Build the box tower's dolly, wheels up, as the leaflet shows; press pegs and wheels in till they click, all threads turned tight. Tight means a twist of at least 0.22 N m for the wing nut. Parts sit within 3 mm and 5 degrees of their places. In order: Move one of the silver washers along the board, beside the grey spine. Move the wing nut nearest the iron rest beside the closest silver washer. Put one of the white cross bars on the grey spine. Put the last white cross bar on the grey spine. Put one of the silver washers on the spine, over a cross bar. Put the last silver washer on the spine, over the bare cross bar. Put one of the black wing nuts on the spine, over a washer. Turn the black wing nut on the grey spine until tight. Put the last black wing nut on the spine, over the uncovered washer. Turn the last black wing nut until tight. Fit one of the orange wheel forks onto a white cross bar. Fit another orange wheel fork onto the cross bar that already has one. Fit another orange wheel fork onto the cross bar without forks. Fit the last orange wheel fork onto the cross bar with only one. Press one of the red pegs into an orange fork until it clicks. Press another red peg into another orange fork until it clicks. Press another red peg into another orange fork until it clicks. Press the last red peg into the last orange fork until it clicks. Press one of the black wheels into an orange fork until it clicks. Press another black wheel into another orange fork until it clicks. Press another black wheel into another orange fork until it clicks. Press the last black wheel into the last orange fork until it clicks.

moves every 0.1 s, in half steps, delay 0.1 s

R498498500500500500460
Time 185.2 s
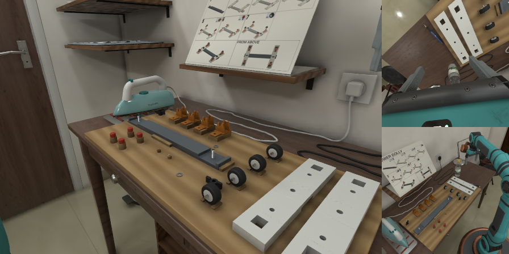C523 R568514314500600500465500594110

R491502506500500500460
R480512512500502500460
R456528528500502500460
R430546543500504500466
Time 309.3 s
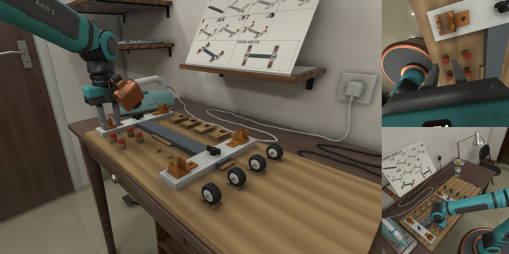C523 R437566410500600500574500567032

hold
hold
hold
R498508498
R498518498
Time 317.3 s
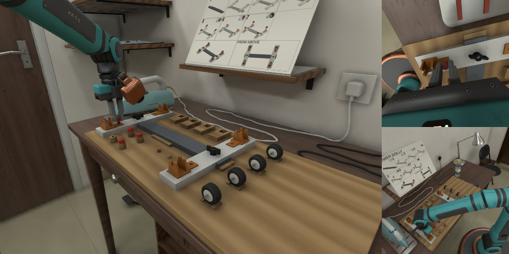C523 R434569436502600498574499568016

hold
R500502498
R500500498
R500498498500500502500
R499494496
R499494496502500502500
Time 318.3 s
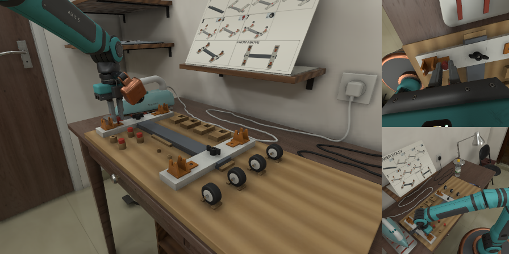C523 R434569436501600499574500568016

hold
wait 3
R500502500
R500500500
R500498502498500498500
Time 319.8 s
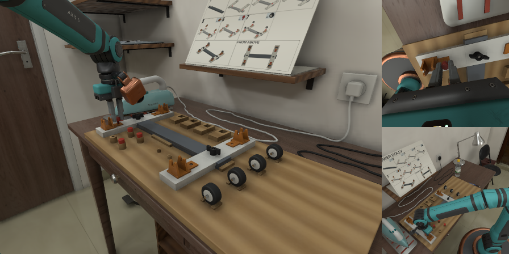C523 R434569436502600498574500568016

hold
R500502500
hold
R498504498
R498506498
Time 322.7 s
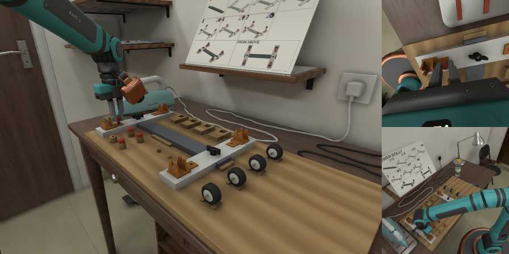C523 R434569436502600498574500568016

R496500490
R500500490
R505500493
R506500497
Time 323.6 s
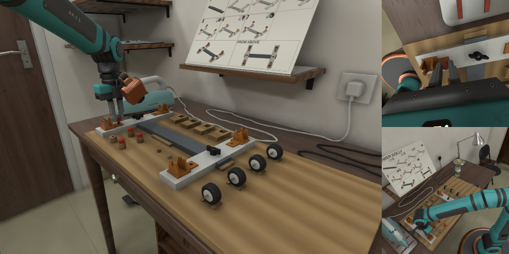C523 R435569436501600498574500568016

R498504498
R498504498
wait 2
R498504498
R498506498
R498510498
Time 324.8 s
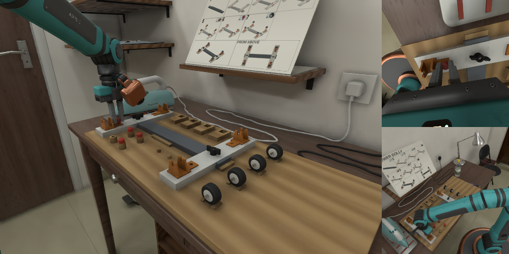C523 R434570436502600498574500568016

hold
R498512498
R498520498
R498526498
R498530498
R498528498500500502500
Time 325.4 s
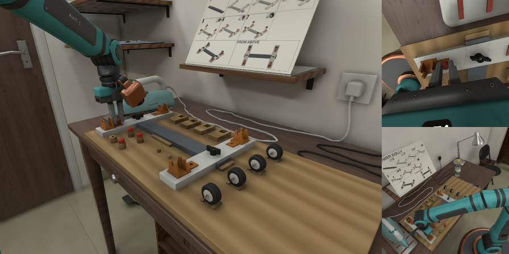C523 R434572436502600498574500568016

R498522498
hold
hold
R498516498
R498508498
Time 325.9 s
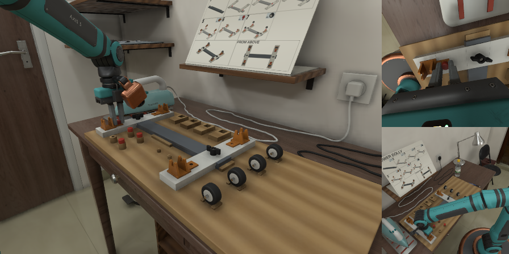C523 R434572436501600499574500568016

R498502498
R498496498500500500510
R498494498500500500507
hold
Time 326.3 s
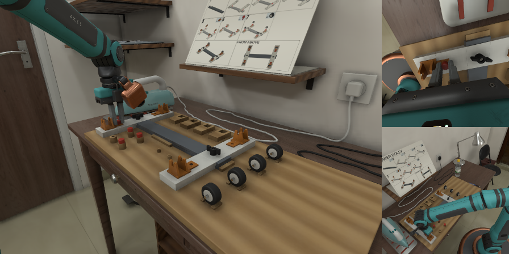C523 R434572436501600499574500568026

hold
R500492498
R500480498
R500460498
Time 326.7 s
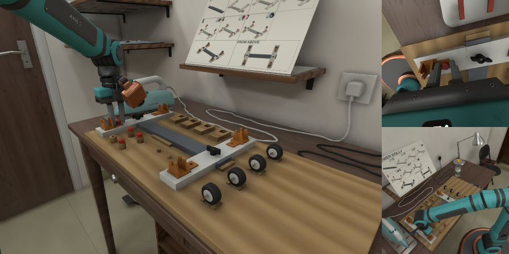C523 R434572436501600498574500568023

R500428498
R501402494
R513402481
R528422465500500500509
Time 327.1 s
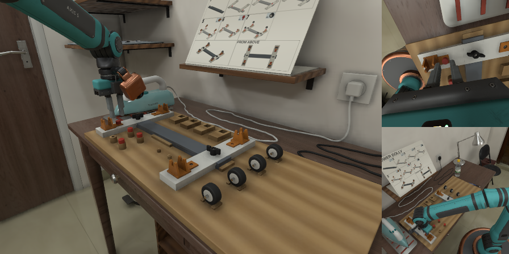C523 R434561436501600499574500568023

R548468447502500502500
R559510433
R563538428
R559550433
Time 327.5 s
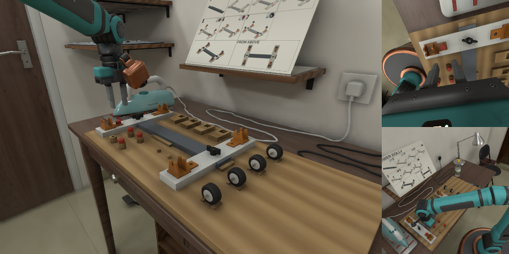C523 R441556428500600500574500568032

R542550452502502500500
R527546469
R511536484
R505522491
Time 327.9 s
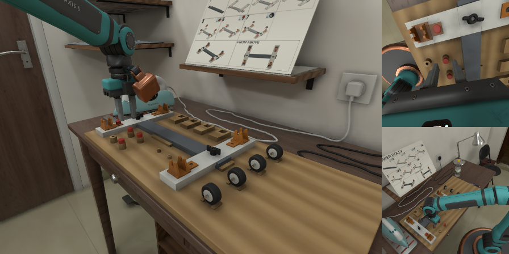C523 R448564421500600500574500567032

R499512496
hold
hold
hold
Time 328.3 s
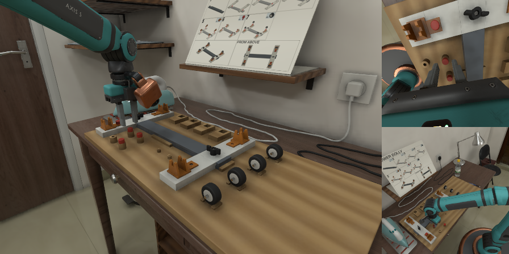C523 R449567420500600500574500567032

R500498498
hold
R500500498
R500508498
R500518498
R500524498
R500526498
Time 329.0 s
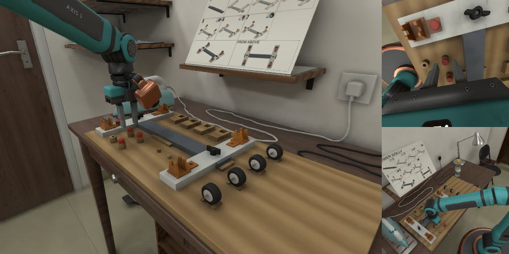C523 R449568420500600500574500567032

R500520498
R498514498
hold
hold
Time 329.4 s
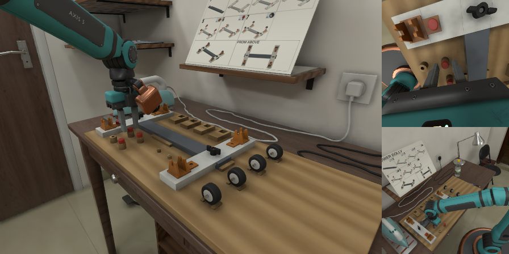C523 R449572420500600500574500567032

R500498498
R500498498500500500468
hold
hold
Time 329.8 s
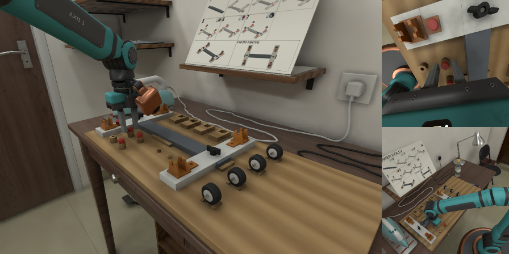C523 R449572420500600500574500567016

hold
R500490498
R500476498
R500452498
R500426500
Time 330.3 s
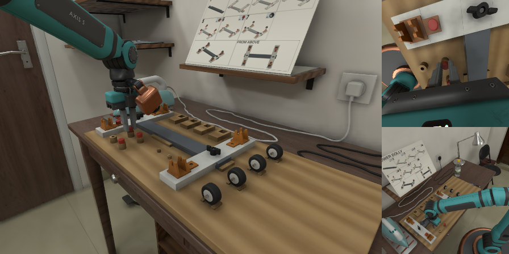C523 R449571420500600500574500567016

R504418513
R513424538
R521448565
R530476592500498500500
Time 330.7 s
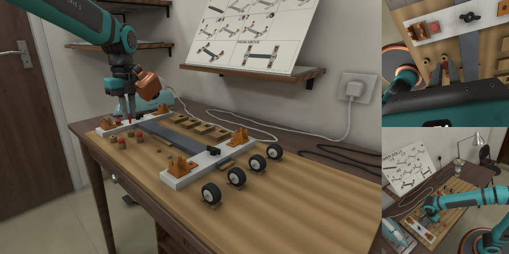C523 R450559424500600500574500567016

R535498610
R539510621
R540514627
R542516627
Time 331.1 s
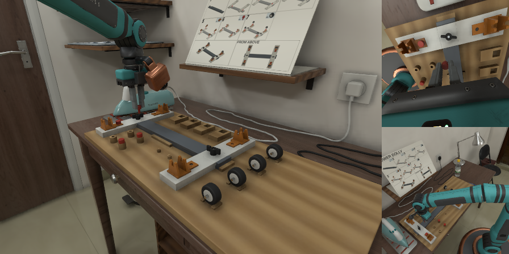C523 R455558438500600500574500568016

R539518617
R533520598
R522522569
R513526540
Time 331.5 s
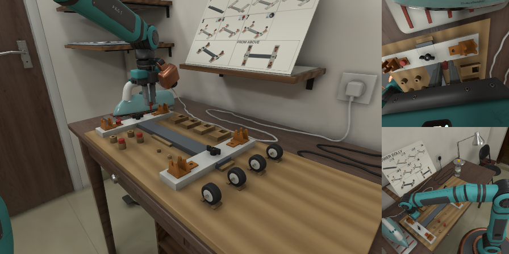C523 R461562458500600500574500568016

R505524519
R501520506
hold
hold
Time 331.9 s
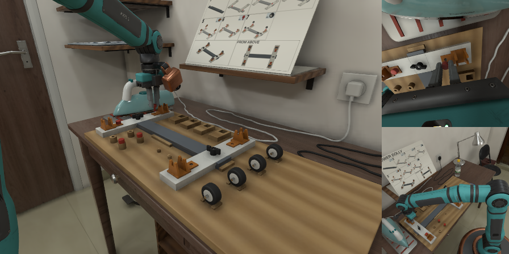C523 R463565462500600500574500568016

R500500498
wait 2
R500500498
R500502498
R500506498
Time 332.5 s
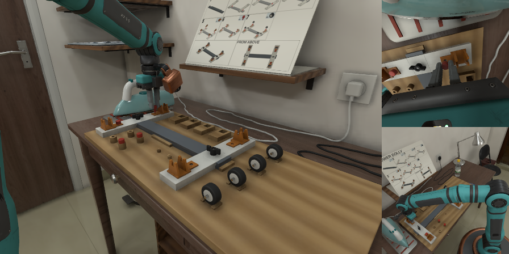C523 R463566462500600500574500568016

R500510498
R498512498
R498512498
R498512498
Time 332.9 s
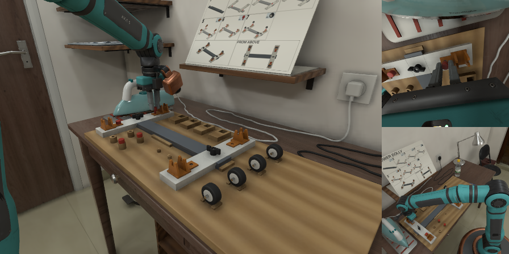C523 R463568462500600500574500568016

R500512498
R500512498
hold
hold
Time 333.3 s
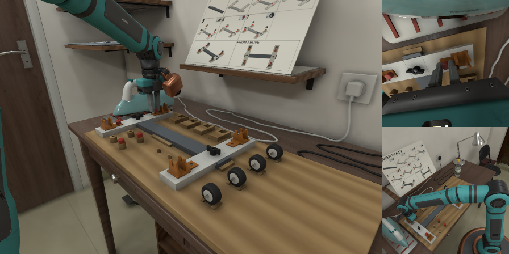C523 R463570462500600500574500568016

hold
R498508498
R498512498
R498518498
R500524498
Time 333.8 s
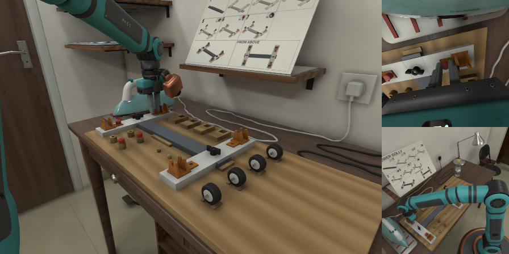C523 R463571462501600500574499568016

R500526498
R500526498
hold
R498528498
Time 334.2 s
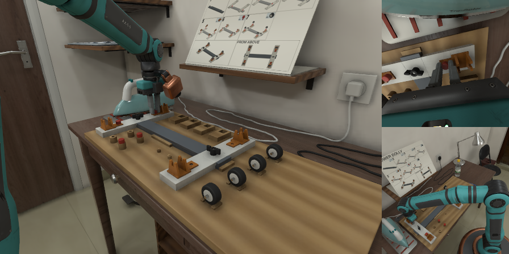C523 R463572462501600500574499568016

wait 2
R498520498
R500512498
R500506498
R500500498500500500510
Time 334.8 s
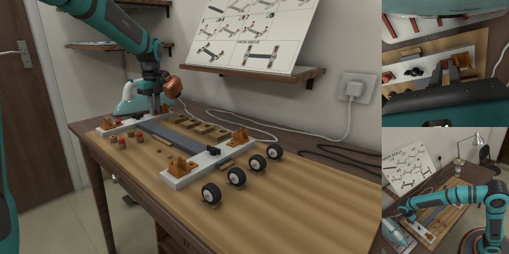C523 R463572462500600500574499568016

R498498498500500500507
hold
R497496496
R497494496
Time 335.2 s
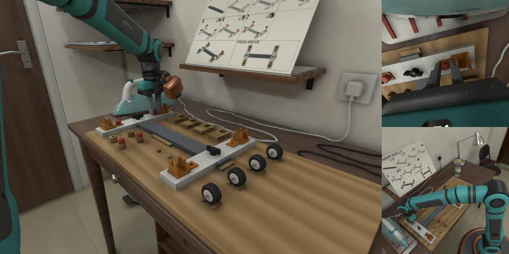C523 R463572463500600500574500568023

R499482496
R499466494
R498446478
R497434458500500500509
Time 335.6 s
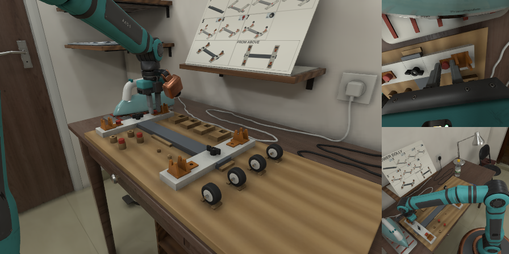C523 R463570462500600500574500568023

R494444430
R491464404
R490484382
R491494368
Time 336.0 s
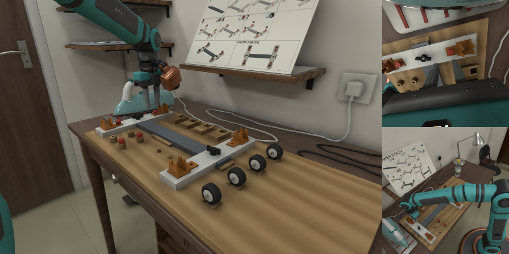C523 R462562452500600500574500568032

R490500360
R489502356
R487502356
R488504360
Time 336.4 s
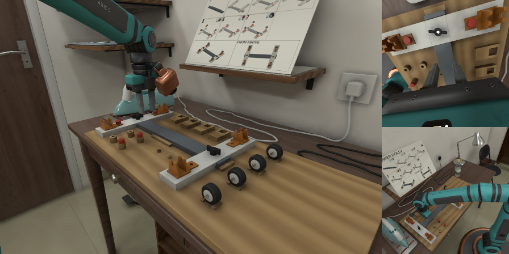C523 R460562430500600501574499568032

R489506378
R493510402
R495516434
R497524462
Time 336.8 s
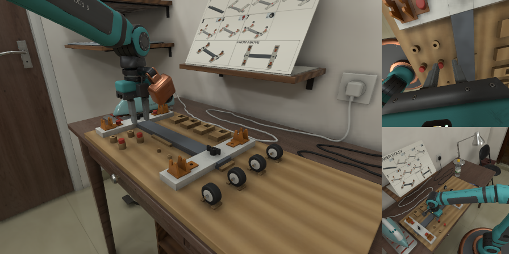C523 R459563412500600501574499568032

R497522482
R499518492
hold
hold
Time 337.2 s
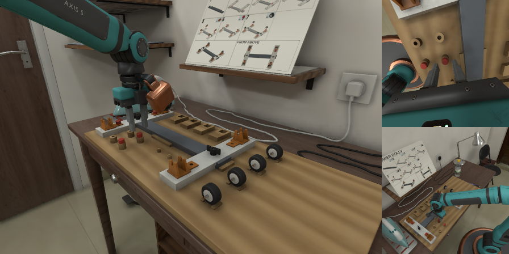C523 R459567409500600500574500568032

hold
hold
R498508498
R498516498500502500500
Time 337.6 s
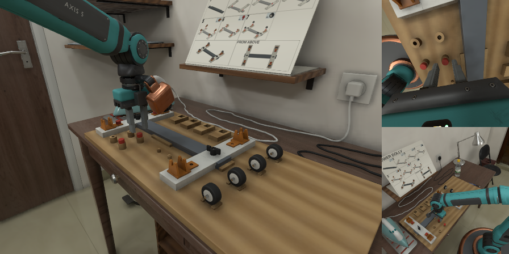C523 R459568409500600500574500568032

R500524498
R500524498
R500518498500500500500
R500512498
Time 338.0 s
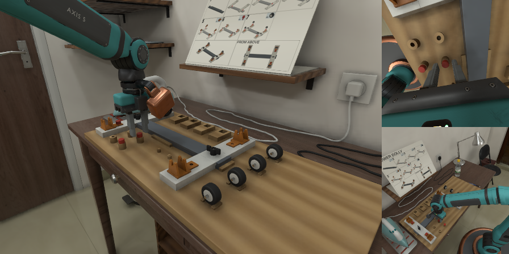C523 R459571409500600500574500567032

hold
hold
hold
R498498498500500500468
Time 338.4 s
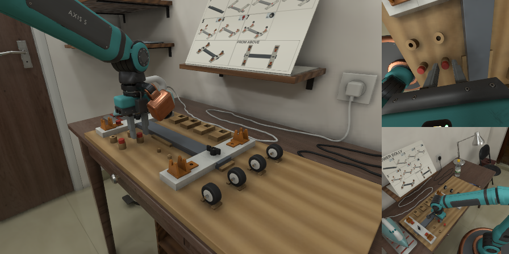C523 R459572409500600500574500567032

hold
hold
hold
R500490498
R500476498
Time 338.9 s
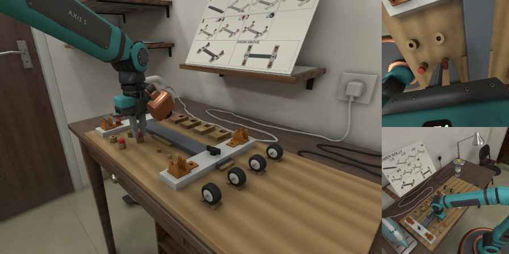C523 R459572409500600500574500567016

R501454496
R505428493
R517420481
R534430460
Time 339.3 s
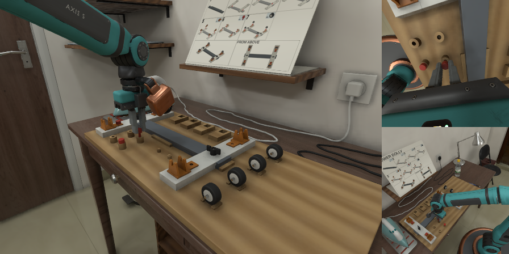C523 R459565409500600500574500567016

R554454438
R571478419
R583496406
R592504399
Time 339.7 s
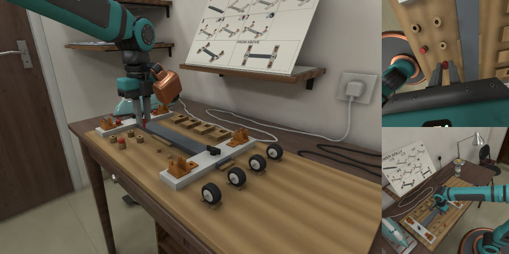C523 R466559401500600500574500567016

R596510396
R597510394
R597512394
R595512394
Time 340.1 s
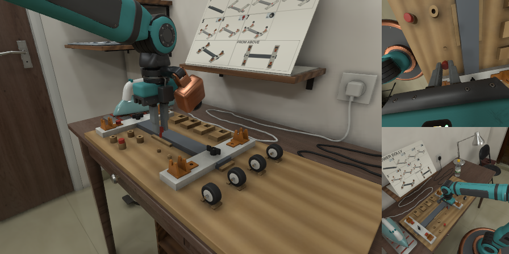C523 R480560386499600501574500567016

R588512401
R575512416
R554518438
R532524462
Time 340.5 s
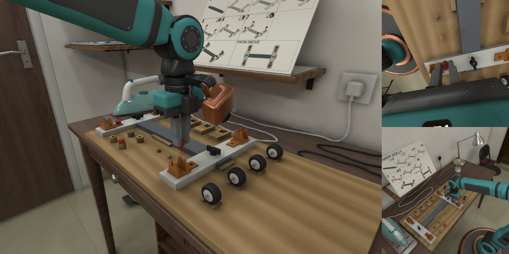C523 R495562369499600501574500567016

R517526481
R507522493
R502514498
hold
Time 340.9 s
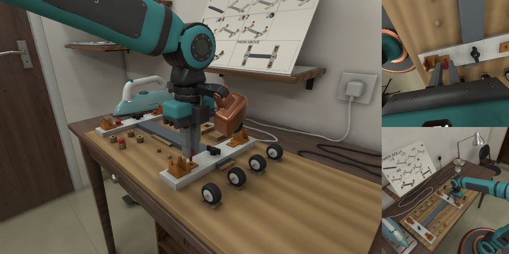C523 R499566366500600500574500567016

hold
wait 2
R498500498
R500504498
R500508498
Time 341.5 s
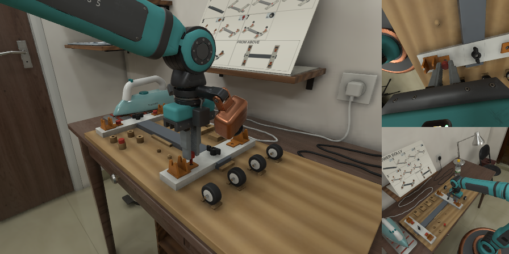C523 R499567366500600500574500567016

R500510500
R498512500
R498512500
R498512498
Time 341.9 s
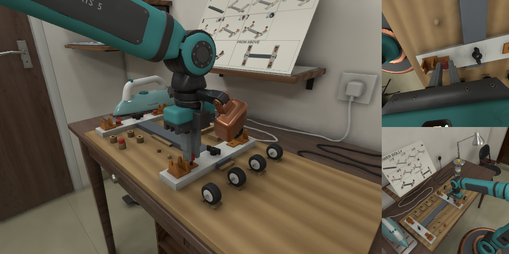C523 R499568366500600500574500567016

R498512498
R498512498
hold
hold
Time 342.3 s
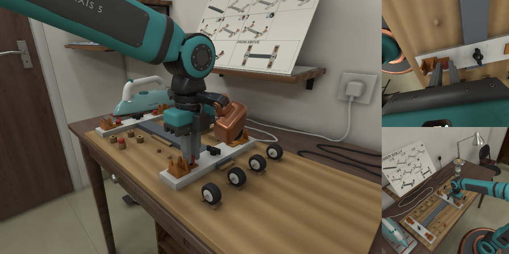C523 R499570366500600500574500567016

hold
R500508498
R500514498
R500520498
R500526498
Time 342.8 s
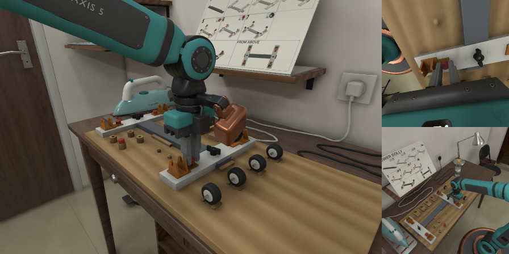C523 R499571366500600500574500567016

R500530498
R500534498
R498526498
hold
hold
